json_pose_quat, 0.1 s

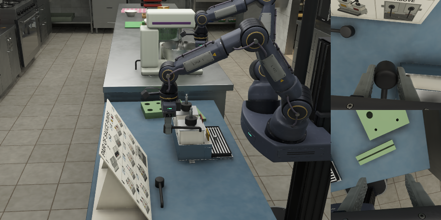R 341 -347 270, 0 0 -100, -17 -98 0, 61. L 546 194 178, 0 0 -100, 0 -100 0, 33. Base. Camera 668 1473 820, -8 -91 -40, -100 8 1
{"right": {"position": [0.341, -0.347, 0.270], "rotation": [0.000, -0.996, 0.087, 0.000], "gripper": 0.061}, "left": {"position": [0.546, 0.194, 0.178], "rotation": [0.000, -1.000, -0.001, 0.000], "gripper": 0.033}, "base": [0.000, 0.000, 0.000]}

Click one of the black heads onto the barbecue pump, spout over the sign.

{"left": {"position": [0.534, 0.165, 0.216], "rotation": [0.000, -1.000, -0.001, 0.006], "gripper": 0.020}}
